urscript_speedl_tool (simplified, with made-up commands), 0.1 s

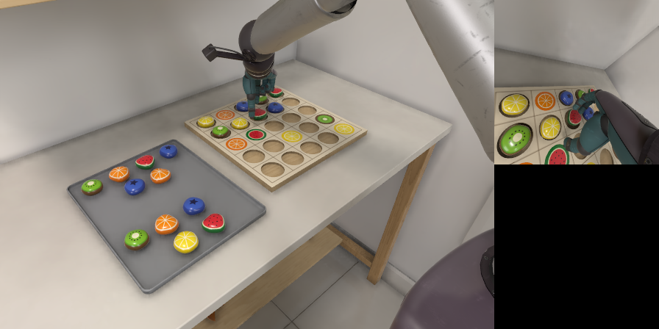R 14 442 794, -1 100 1, 8 -1 100, 57, tips 14 11 125, 24 82 126, 7 83 126, -10 40 64, -22 39 57. Camera 1256, 0 62 78, 100 0 0

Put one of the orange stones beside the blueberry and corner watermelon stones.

speedl(in_tool([0.146, -0.182, 0.001, 0.00, 0.00, 0.00]), a=5)
rq_move(105)
set_thumb([0.000, 0.000, 0.000])
set_index([0.000, 0.000, 0.000])
set_middle([0.000, 0.000, 0.000])
set_ring([0.001, -0.001, 0.016])
set_little([0.008, -0.001, 0.021])
